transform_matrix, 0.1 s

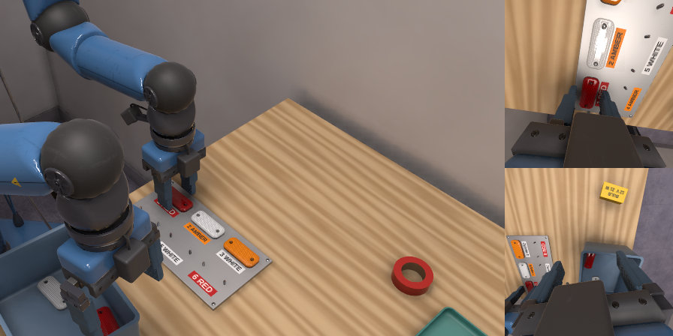R 624 -132 149, 7 1 -100, 0 -100 -1, 94. L 486 129 24, 0 0 -100, -18 -98 0, 42. Camera 945 -380 743, -38 62 -69, 83 56 5
right matrix: 0.998 -0.001 0.070 0.624 -0.001 -1.000 0.010 -0.132 0.070 -0.010 -0.998 0.149; gripper: 0.094
left matrix: 0.984 -0.181 0.001 0.486 -0.181 -0.984 -0.001 0.129 0.001 0.001 -1.000 0.024; gripper: 0.042

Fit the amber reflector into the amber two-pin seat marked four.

right matrix: 0.998 -0.001 0.070 0.624 -0.002 -1.000 0.010 -0.132 0.070 -0.010 -0.998 0.148
left matrix: 0.984 -0.181 0.000 0.500 -0.181 -0.984 -0.001 0.127 0.001 0.001 -1.000 0.041
